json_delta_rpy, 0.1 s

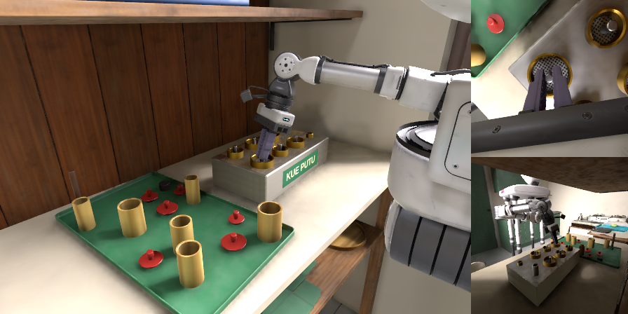R 697 -127 119, 8 31 -95, 97 -26 0, 11. Base. Camera 154 345 420, 75 -53 -40, -59 -81 -3

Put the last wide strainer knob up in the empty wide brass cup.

{"arm": {"position": {"x": 0.2, "y": -0.1, "z": -0.6}, "grip": 0.00}}
